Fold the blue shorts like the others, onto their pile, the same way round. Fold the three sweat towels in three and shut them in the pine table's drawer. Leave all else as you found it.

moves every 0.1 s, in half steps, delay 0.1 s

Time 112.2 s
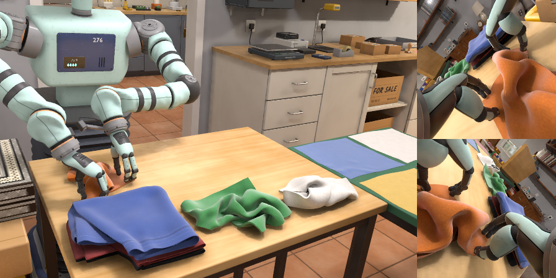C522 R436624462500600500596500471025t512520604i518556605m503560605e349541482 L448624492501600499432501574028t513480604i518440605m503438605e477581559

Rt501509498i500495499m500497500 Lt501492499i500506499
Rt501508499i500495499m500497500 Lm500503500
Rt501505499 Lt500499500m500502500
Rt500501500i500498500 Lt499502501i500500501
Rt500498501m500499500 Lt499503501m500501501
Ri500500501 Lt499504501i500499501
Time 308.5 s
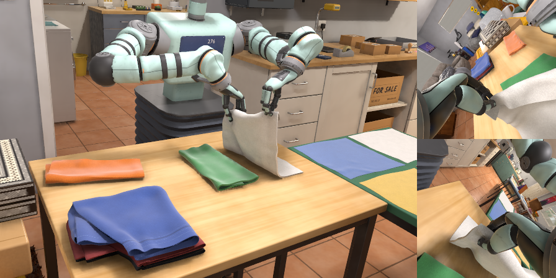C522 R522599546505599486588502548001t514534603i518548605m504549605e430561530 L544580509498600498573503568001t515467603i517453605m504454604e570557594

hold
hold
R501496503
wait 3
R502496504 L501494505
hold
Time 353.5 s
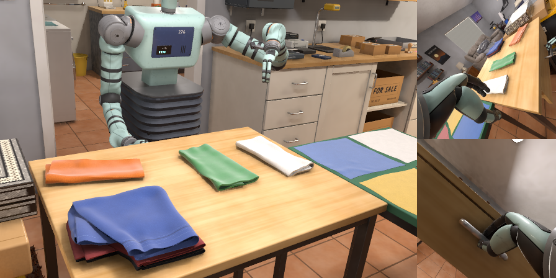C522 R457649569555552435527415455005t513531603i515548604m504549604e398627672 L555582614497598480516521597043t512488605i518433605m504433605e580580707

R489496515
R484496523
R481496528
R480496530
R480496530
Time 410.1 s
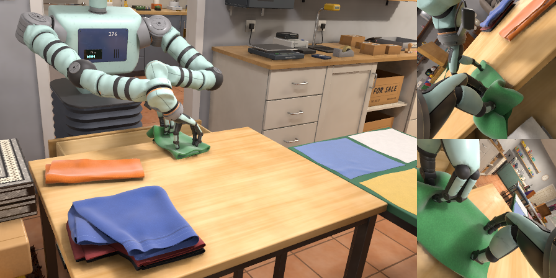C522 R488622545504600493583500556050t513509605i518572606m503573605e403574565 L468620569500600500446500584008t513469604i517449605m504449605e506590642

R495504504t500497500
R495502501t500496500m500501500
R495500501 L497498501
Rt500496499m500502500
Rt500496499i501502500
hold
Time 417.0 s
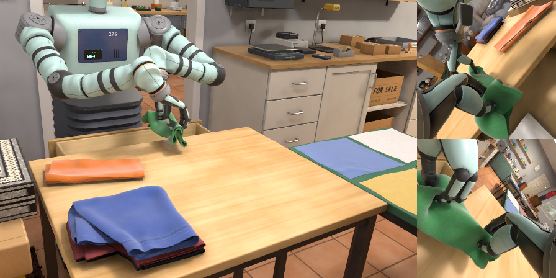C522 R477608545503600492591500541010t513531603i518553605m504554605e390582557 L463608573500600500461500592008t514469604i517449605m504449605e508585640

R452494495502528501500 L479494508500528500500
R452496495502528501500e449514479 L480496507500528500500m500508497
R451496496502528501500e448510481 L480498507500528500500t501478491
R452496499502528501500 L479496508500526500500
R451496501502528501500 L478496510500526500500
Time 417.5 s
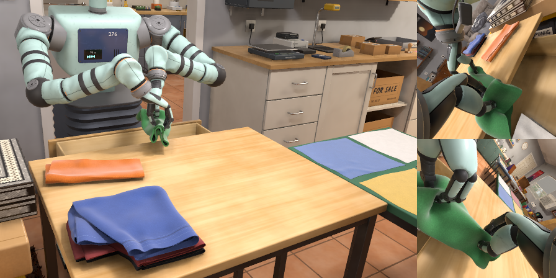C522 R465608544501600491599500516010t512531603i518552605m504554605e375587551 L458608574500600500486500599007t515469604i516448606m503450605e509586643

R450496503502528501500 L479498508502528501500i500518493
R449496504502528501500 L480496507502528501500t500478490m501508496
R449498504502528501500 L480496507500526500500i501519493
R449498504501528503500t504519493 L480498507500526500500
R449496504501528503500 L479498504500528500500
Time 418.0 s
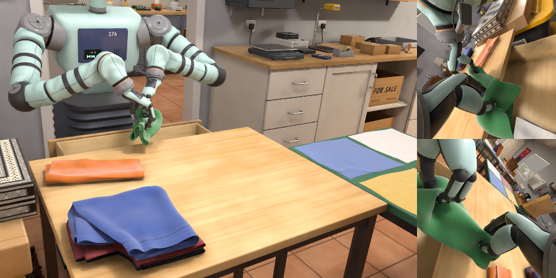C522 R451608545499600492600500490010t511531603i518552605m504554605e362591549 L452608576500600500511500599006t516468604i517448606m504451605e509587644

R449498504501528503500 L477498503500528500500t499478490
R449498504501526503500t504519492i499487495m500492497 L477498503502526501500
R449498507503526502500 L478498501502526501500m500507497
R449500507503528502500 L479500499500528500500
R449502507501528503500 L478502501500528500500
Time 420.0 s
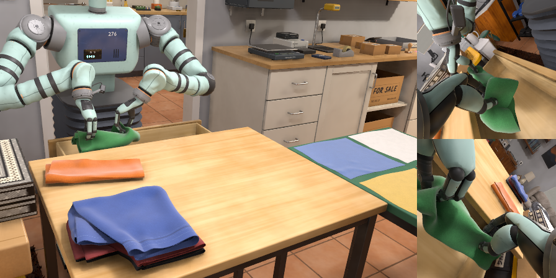C522 R408624554488599504549509413009t509530604i519550604m504554605e333596553 L435623571499600500588501547003t520466604i516448606m504454604e499595637

R497570505 L501572503e479538520
R500566504 L502568504499502497500e479534520
R501562503498500499500 L502562504
R502554501 L502556504
R500540500 L504544505
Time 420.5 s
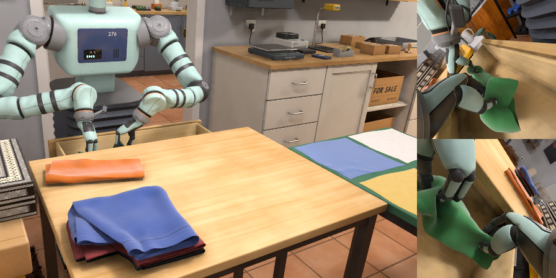C522 R408643555488599504547509412009t509530604i519550604m504554605e329604561 L435642572500600500589500545003t520466604i516448606m504454604e493604642

R500528500 L502530504t496479490
R502514501 L501516503
L503504502
R499496502
hold
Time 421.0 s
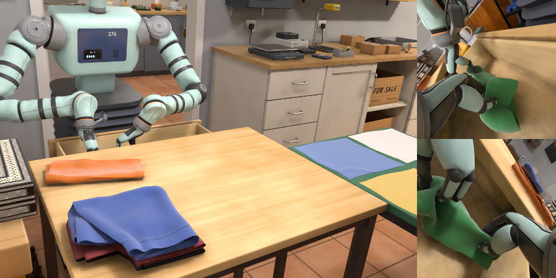C522 R408648555488599504547509412009t509530604i519550604m504554605e329606562 L435648572500600500589500545003t520466604i516448606m504454604e491606644

L501498503
R498502499 L499504502
R498510499 L499510502
R495516497 L497516501
R493518496 L495520497
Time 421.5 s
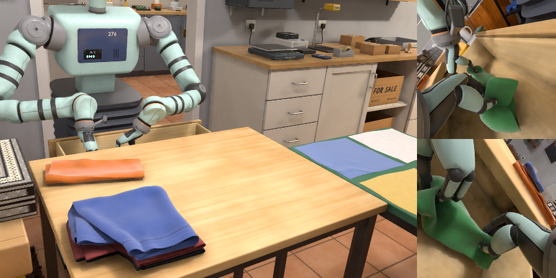C522 R408650555488599504547509412009t509530604i519550604m504554605e328606563 L434650572500600500589500545003t520466604i516448606m504454604e491607644

R491518495 L493522496
R490518494 L490520497
R488516493 L491518495
R486512492 L490514494
R491508492 L491510495500500500500
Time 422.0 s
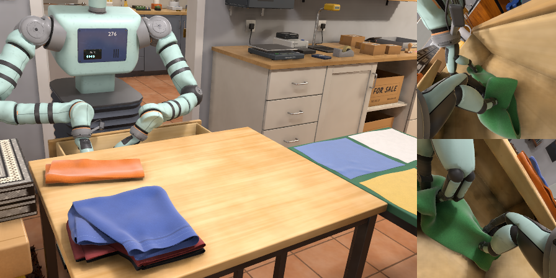C522 R405656553488599504547509412009t509530604i519550604m504554605e325605563 L432656570500600500589500545003t520466604i516448606m504454604e487609643

R492504493 L495506497
R495500497 L498502499
R498498499
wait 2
L502500504
R500498500i498488496 L504500505t495485494i501515495m500503499
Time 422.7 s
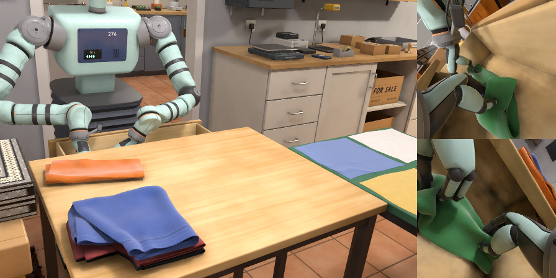C522 R404657552488599504547509412009t509530604i519550604m504554605e324605563 L431657569500600500589501545003t520466604i516448606m504454604e485609642

Rt505515494i498491497m500493498 L506500506t493498499i501506498m500498501
Rt504503499i499499500m500498500 L506500506t492505501i501502499m500496501
Rt504494500i500504500m500501500 L506498506t492510501i501497499m500492501
R500498500t504495501 L507498504t493505500i501502498m500496500
Rt503492500i500507500m500505500 L507498504t495509499i500498499m500493500
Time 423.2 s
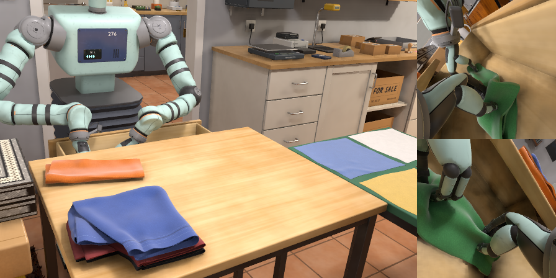C522 R404657552488599504547509412017t511525604i518554605m504555605e324605563 L432657569500600500589500545015t514474605i518445606m504447605e486610643

Rt502495500i499504500m500503500 L504498505t496505499i500500499m500498500
R499498502t501491500i499509500m500508500 L504498505t498510499i500494499m500494500
Rt500497500i500502500m500503500 L504498505t501502500i500496500m500497500
R501500503t499494500i500506500m500506500 L504498505t502505500i500492500m500492500
Rt499499500i500501500m500502500 L504498505t502501501i500497501m500496500
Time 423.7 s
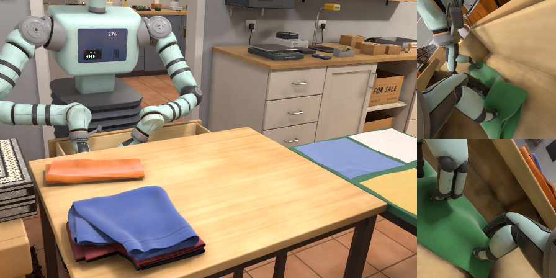C522 R404658552488599504547509412033t514516605i517562605m504562605e324605563 L433657570500600500589500545029t511483604i518440605m504441605e487609643

Rt499494500i500506500m500507500 L504498505t502507500i500493500m500492500
R500498500t500498500i500502500m500502500 L504498505t501502500i500498500m500498500
Rt500494500i500507500m500507500 L504498505t501507500i500493500m500493500
Rt500498500i500502500m500501500 L504500505t500502500i500498500m500498500
R499498502t500493500i500507500m500506500 Lt500507500i500493500m500493500
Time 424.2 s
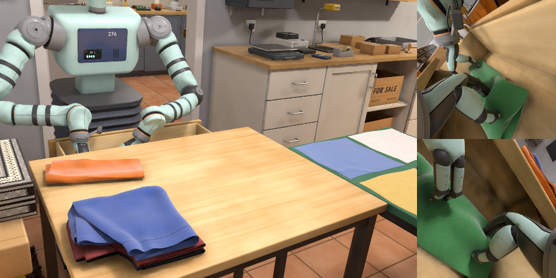C522 R404658552488599504547509412046t513510605i517569605m504569605e324605563 L434658571500600500589500545043t513488604i518432605m503432605e488609644

Rt500493500i500506500m500506500 L502498504t500507500i500494500m500494500
R501498503 L502498504m500494500
Re506496494
hold
hold
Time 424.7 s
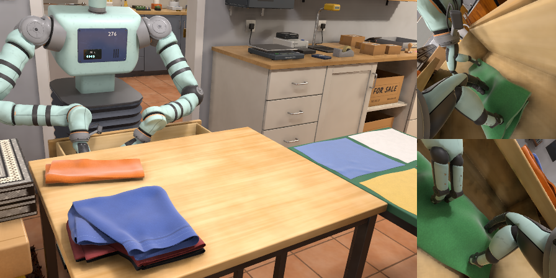C522 R404658552488599504547509412059t513503605i518575605m504575605e324605563 L435658571500600500589500545057t513495604i518426605m503426605e488609645

hold
hold
R502498501
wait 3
R501478503i500501500 L501478503
R501458503 L501456503
R502440501 L499438502
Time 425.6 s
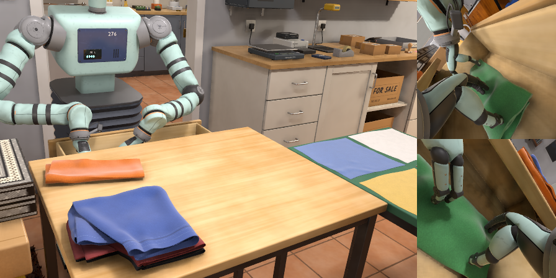C522 R404656552488599504547509412060t513503605i518575605m504575605e324604563 L435655571500600500589500545057t513496604i518426605m503425605e489609645

R500424500 L500426500500498500500m500501500e518478485
R497416501499500497500t500501500i500499500 L502418501500494500500
R494414499500500493500m500499500e494474478 L501414498500490500500t500499500i500501500
R491414495499502490500t500504500i500497500e489468475 L501414498500486500500
R491414492499502490500t500502500i500499500 L502416497502484501500
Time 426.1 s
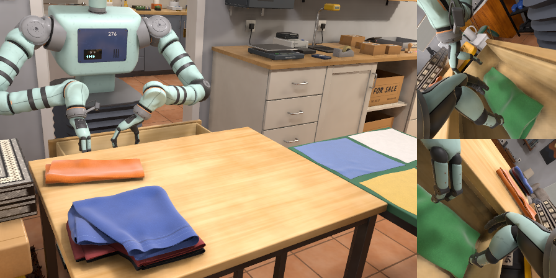C522 R404635551492600503547507412059t513503605i517575605m504575605e323600559 L435635571500600500586500550057t513496604i518426605m503426605e495602642

R490426489500500493500t500503500i500497500m500498500 L506428494502482501500t500499500m500501500
R490442485500500493500t500499500i501500500m500499500 L505442491500480500500
R493452477t500499500i500501500 L506452482500478500500
R494458471498500499500t500499500i500501500 L506458474499474502500t500499500i500501500
R495464462498500499500 L509464466499472502500
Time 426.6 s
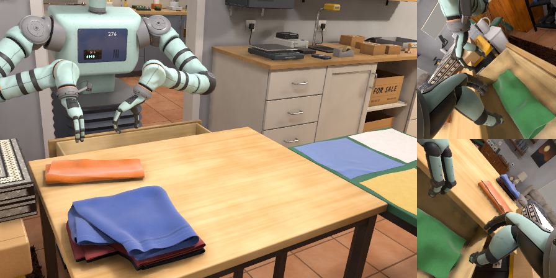C522 R402618546499600503547503412056t513505605i518574605m504573605e319591554 L437618567500600500575500566055t513495604i518427605m503427605e500593636

R497466454498500499500 L511466458500474500500
R498468448 L511468451500474500500e484482467
R500470444498500499500i500499500 L511470446498472499500t500499500m500501500e482486468
R500476444497500498500t500501500 L511476446498472499500
R502482445 L512482444498474499500t500499500i500501500
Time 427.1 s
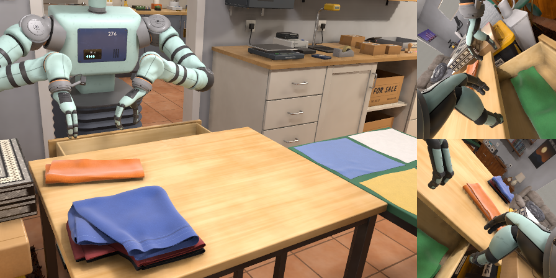C522 R401610532500600502547502412056t513505605i518573605m504573605e318584550 L440610554500600500555500583054t513494604i518427605m503427605e497588628

R506486447 L512488444498472499500
R508492451497500501500t500499500 L511492446498472499500t500499500
R509496454t500501500m500499500 L511496446498474499500m500501500
R509496457498502499500 L509498445497474501500t500499500i500501500
R509496457t500501500 L508498444497472501500
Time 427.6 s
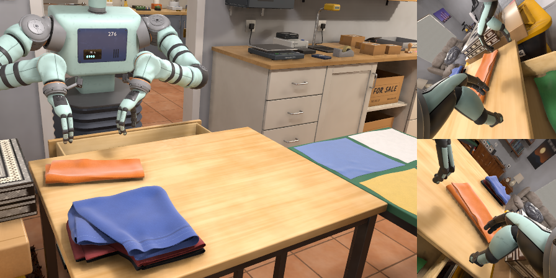C522 R403609518500600501547501412055t513506605i518573605m504573605e320582548 L443608538500600501532499595052t513493604i518428605m503428605e491584619

R510496455 L507498441498472499500t500499500
R510498455 L507500441498472499500
R510500455498502499500 L506502439498472499500m500501500
R510500455 L506502436498474499500
R511502458 L506504436498474499500
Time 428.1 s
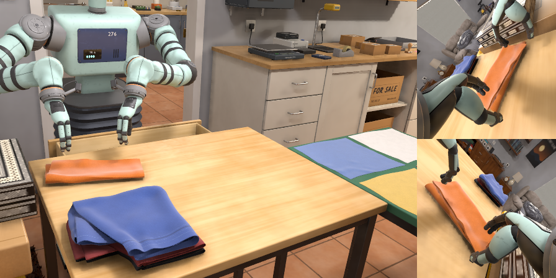C522 R406609504500600501546501411054t513506605i518573605m504573605e325582546 L445609520499600501506499600051t513492604i518429605m503429605e481579610

R510504459i500499500 L503504439498474499500
R510504464 L504504446497478498500
R507502472 L504504458497484498500
R506500482 L503502472498488499500
R503498495 L501500487
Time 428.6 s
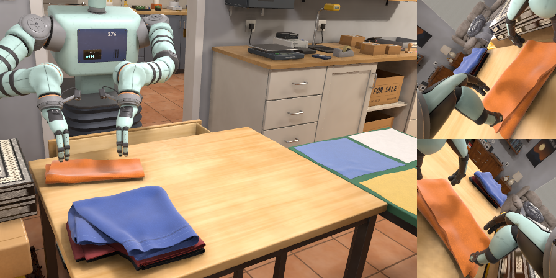C522 R408611494500600501546501411054t513506605i518572605m504573605e331582545 L446611505499600501486499599050t513492604i518429605m503429605e465569601

R502496501
hold
L501496505498500499500
hold
hold
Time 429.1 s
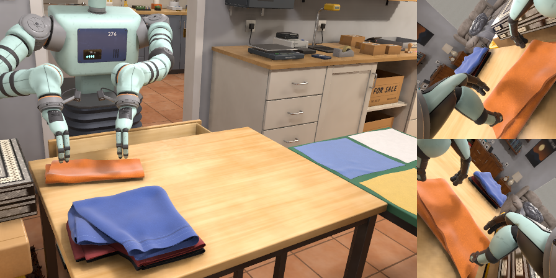C522 R409611493500600500546500411054t513506605i518572605m504573605e331582545 L446611503500600500485500599050t513492604i518429605m503429605e461567599

R499500502 L501502505499500502500
R502506501 L501508505497500505500
R503512499 L504512505496500507500
R501516498i500501500 L505516503495500509500
R502518501 L504520505495500509500
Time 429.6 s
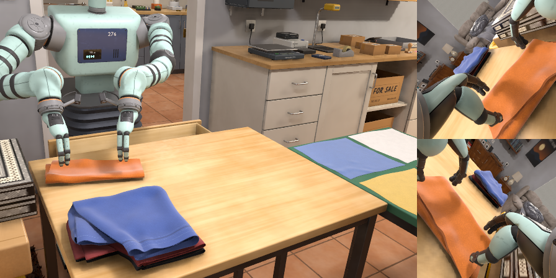C522 R409614493500600500546500411054t513506605i518572605m504573605e332583545 L447613503496600498485501599050t513492604i518429605m503429605e462568600

R502518501 L503520507495498509500
R501518503 L502518504496500507500
R501520503 L502520504
R499520502 L500520504499500502500
R501518503 L500518507
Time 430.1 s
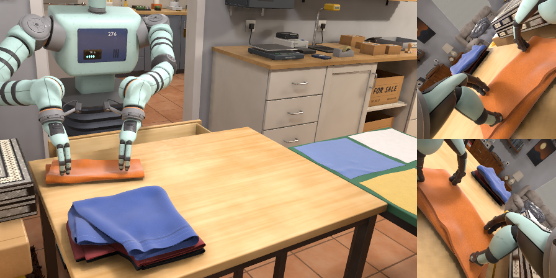C522 R409620492500600500546500411054t513506605i518573605m504573605e332585546 L447620503491599495485504599050t513492604i518429605m503429605e463572601

R501512503 L499512506
R501508503 L501508505
R501506503 L501506505i500501500
L500504504
Ri500499500 Lm500501500
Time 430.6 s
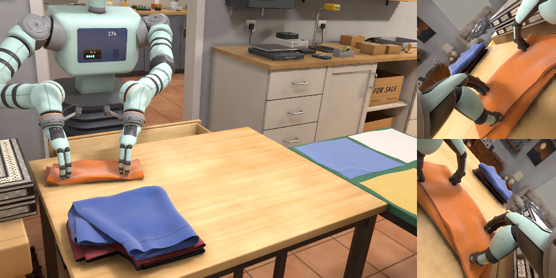C522 R409623492500600500546500411055t513506605i518573605m503573605e332587547 L447623503490599494484504599050t513491604i518429605m504429605e462573601

hold
Rt500502500i500497500m500498500 Lt500499500i500503500m500503500
Rt500506500i500496500 Lt500495500m500501500
Rt501512500i500492500m500496500 Lt500490500i500506500m500503500
Rt501516499i500490500m500494500 Lt501487499i499508500m500504500
Rt501515498i500490499m500493499 Lt501486498i499509499m500505499
Ri500492499m500493499 Lt500488498i500508499m500506499
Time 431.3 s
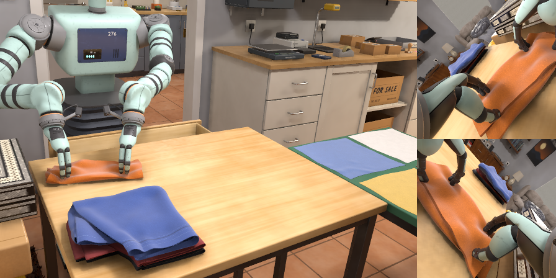C522 R409623492500600500546500411039t513516604i518566605m503569605e332587547 L447623503490599495484504599038t513484604i518435605m503431605e461573601

Rt500505499m500495500 Lt500493499i500505499
Rt500499500i500498500m500498501 Lt499499500i500501500m500504500
Rt499494501i500502501m500501501 Lt499505501i500497501m500501501
Rt499490501i500505501m500503501 Lt499509501i500495501m500500501
Rt499490501 Lt499509502
Rt500491501i500505500 Lt499509501i500496500
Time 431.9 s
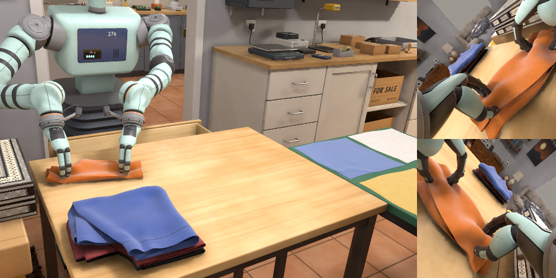C522 R409623492501600500546500411034t513518604i518564605m504565605e332587547 L447623503490599494484504599031t513480604i517438605m504434605e461573601

Rt500493501m500502501 Lt500508501i500496500
Rt500495500i500504500m500502500
Rt500501500i500501500m500501500 Lt500502500i501500500m500502500
Rt500507499i500497500m500499500 Lt500499500m500500501
Rt501512499i500493500m500497500 Lt500494499i500503500m500501500
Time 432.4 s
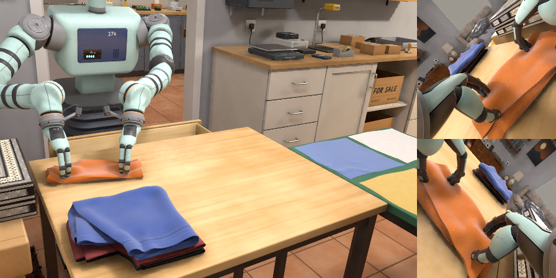C522 R409623492500600500546500411044t513510605i518566605m504567605e332587547 L447623503490599494484504599039t513486605i518434605m504434605e461573601

Rt501517498i500490499m500495500 Lt500490499i499506500m500503500
Rt501515497i500490498m500494499 Lt501485497i499509499m500504499
Rt501510498m500495499 Lt501482496i500511498m500506499
Rt500505499i500495499m500496500 Li500510498m500507499
Rt500501500i500498500m500498500 Lt500492498
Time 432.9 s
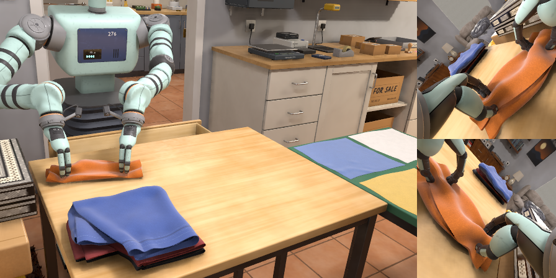C522 R409623492500600500546500411023t514524603i518559604m504562604e332587547 L447623503490599494484504599022t514474603i517442605m504437604e461573601

Rt499494501i500502501m500500501 Lt500497500i500504500m500505500
Rt499498501i500501501m500501501 Lt499499501i500502500
Rt500504500i500498500m500499500 Lt500498500i500503500m500504500
Rt501512498i500493499m500497500 Lm500505500
Rt501518495i500489497m500494499 Lt500497499i500504499
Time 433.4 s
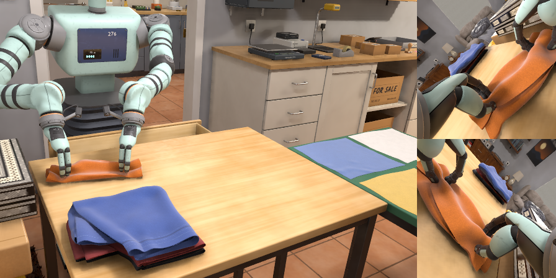C522 R409623492500600500546500411025t513522604i518559605m504562605e332587547 L447623503490599494484504599014t514470603i518445605m504441605e461573601

Rt501517495i499488497m500493499 Lm500505499
Rt501515495i499489497 Lt500495499i500505499m500505499
Rm500494499 Lt500489496i500508497m500507498
Rt501513495i500489497 Lt500488496i500509497m500507498
Rm500494499 Lt501487495i499510497m500507498
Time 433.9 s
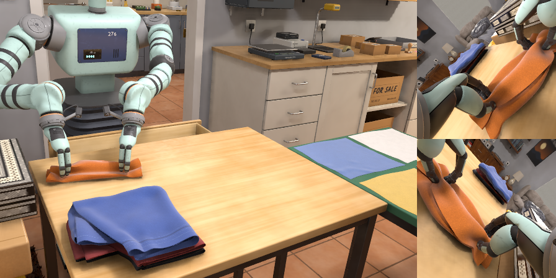C522 R409623492501600500546500411014t514530603i517555604m504558604e332587547 L447623503490599494484504599011t514469602i518447604m504444605e461573601

Rt501514495
Ri499489497
Rm500494498 Lt501488495i500510497
Rt501514495i499488497 Lt501487495m500505499
hold
Rm500494498 Li499511496
Rt501515494i500488496 Lt501487495m500506498
Rm500494498
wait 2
R500494504 L503494507
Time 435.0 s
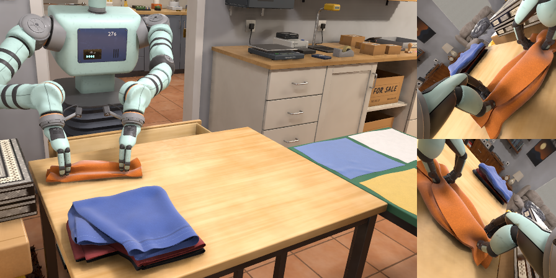C522 R409623492501600500546500411012t514530603i517554605m503556604e332587547 L447623503490599494484504599006t514467602i517448605m504447604e461573601

R499484506 L504484509
R500474507 L503474511
R501466510 L502466513
R500462512 L501462514i500511496
R500462512 L501462514
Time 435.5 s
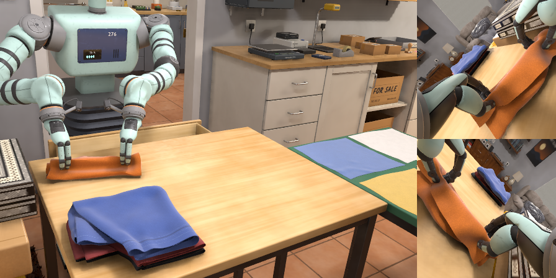C522 R409617493500600500546500411011t514531603i518554605m503555604e332585546 L447618504491599495484504599006t514467602i517449604m504448604e465574602

R501466510 L502466513
R502470508 L501470510
R502476508 L502476508
R501482505 L500482507
R501488503
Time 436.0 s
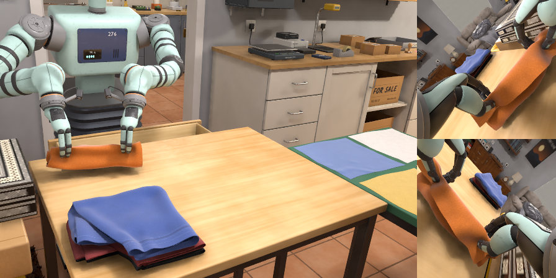C522 R410610495500600500546500411011t514531603i518554605m503555604e331582545 L447610506491599495484504599006t514467602i517449604m504448604e469573603

L500494504
Rm500495499
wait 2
Ri499488496
Rt501515495 L501496505
hold
Ri500487496m501495498 L501496505
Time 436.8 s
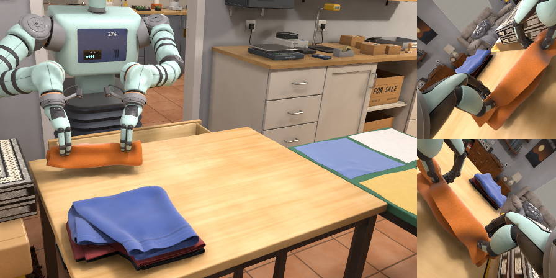C522 R410610495500600500546500411010t514531603i517554605m503554605e331582544 L447610506490599495484504599006t514467602i517449604m504448604e470573603

Rt501515494m501494498
hold
hold
R499494518t501516494 L499494521500498500500
R497492533499498502500i500486496 L496492537500496500500e529516515
R496490546499494502500 L494490553502494501500
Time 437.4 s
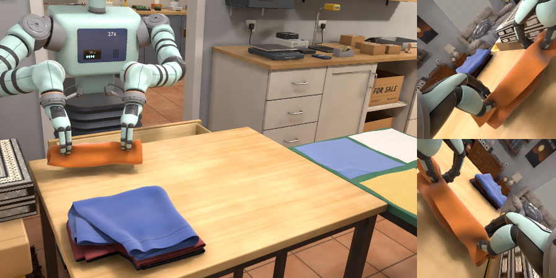C522 R409609497500600500546500411010t514532603i517554605m504554605e331582545 L447609509491599495483504599006t514467602i517449604m504448604e471574604

R495490555501492503500i499486495m500494498 L493490566502494501500
R494490557501492503500i499486495m500493498 L493490570502494501500t501486494
R496492558502492501500 L491492569502492501500
R496494558502494501500t501517493 L492494568503492502500
R495496560502494504500i499485495 L494496569503492502500
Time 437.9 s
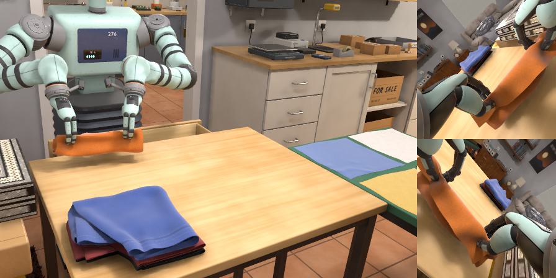C522 R408608512499600500552500414009t515531604i518554606m504553605e326582546 L445607526490599494477503597006t514467602i517449604m504448604e481583612

R497498561502492504500 L493498570503494502500
R498498562501492503500 L495500571504494500500
R498500562501494503500 L497500572504492500500
R498500562502494504500 L495500571504492500500
R498502562502492504500 L496502570504494500500
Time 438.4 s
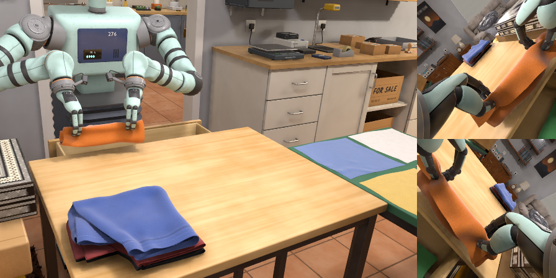C522 R407608528497600500557502418009t515531604i517553606m504553605e323582547 L443608545489599496470501596006t513467602i517449604m504448604e487591621

R499502560502492504500 L494504569504494500500
R498504559502494504500t500518493e505512503 L493504566503492502500e513514524
R497506556502494504500 L494506564503492502500
R497516556502492504500 L492518568504494500500
R498526555502492504500 L492528568504494500500
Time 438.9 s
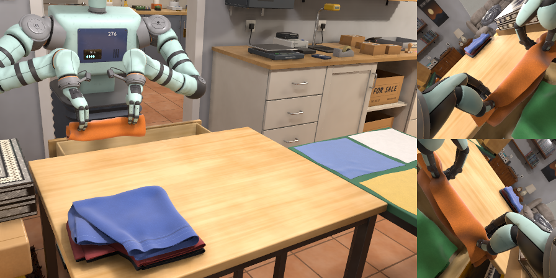C522 R406610544494600501562505422009t515531604i517553606m504553605e323584548 L441610562488599497464499593006t513467602i517449604m504448604e490596628

R498536550502492504500m500494498 L492538560506492501500
R498542543502494504500 L492544549506492501500
R496550530501496503500 L493550535
R495556520m500494497 L496554523
R496560514 L498560515
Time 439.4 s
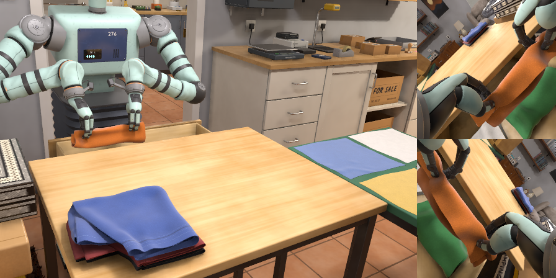C522 R405623554491600502566508425009t515531604i517553606m504552605e323591552 L439622575488599500460495591006t513467602i518449604m504448604e490604638

R497562510 L498564511
R498560508 L499560506
R499552506 L500552504
R499538502 L500538504e506502510
R499526502 L499526502e504498505
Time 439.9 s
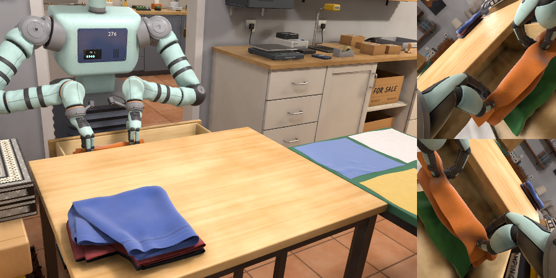C522 R404639556490600503566508426009t515531604i517553606m503552605e320599560 L438639577488599500460495591006t513467602i518449604m504448604e490608646

R499512502 L499512502e501500503
R499502502 L501502503e502500501
hold
hold
hold
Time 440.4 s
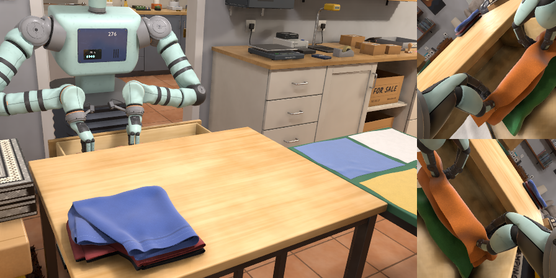C522 R404642556491600502566508426009t515531604i517553606m503552605e319600561 L438642577488599500460495591006t513467602i518449604m504448604e491608647

hold
L500496500
hold
L500498500
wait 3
R499502502 L499502502
R499508502 L499508502
